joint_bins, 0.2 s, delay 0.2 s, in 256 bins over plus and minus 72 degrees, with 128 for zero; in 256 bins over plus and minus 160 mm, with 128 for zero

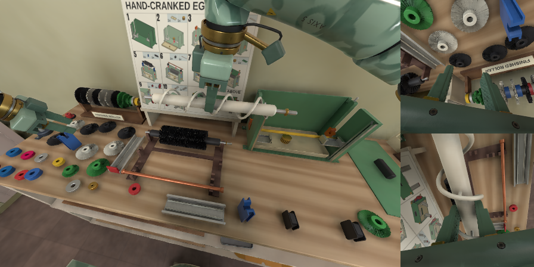R joints 121 7 -76 87 142 -123 36, 480 45 280, 14 11 -98, -99 0 -14, 25. L joints 88 103 -73 103 128 -71 -23, 456 533 145, 50 -22 -84, 60 79 15, 45. Torso joints 219. Base. Head 11 45. Camera 200 16 455, 69 13 -71, 19 -98 0

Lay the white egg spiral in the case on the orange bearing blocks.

125 140 129 131 126 127 120 0 128 129 125 119 135 131 124 104 128 128 128 128 128 128
